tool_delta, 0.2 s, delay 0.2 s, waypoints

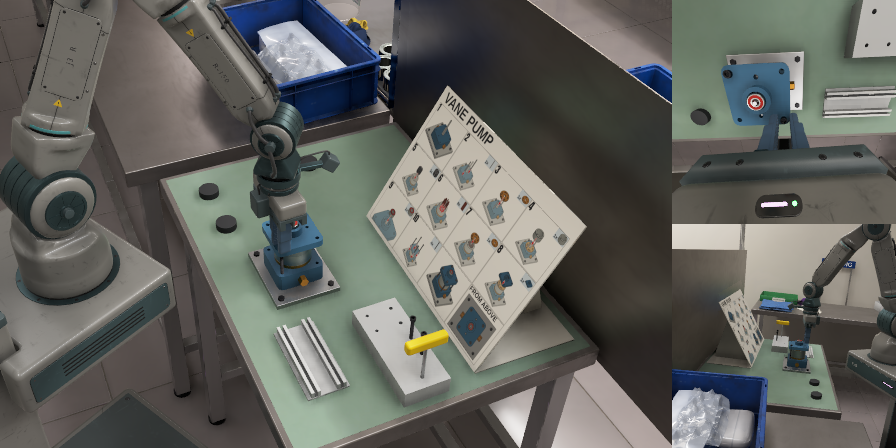R -80 930 1042, 0 100 0, 45 0 -89, 15. Base. Camera 1047, 1 65 76, 100 -1 0

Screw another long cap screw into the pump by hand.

R500500500500500388500 B500500500
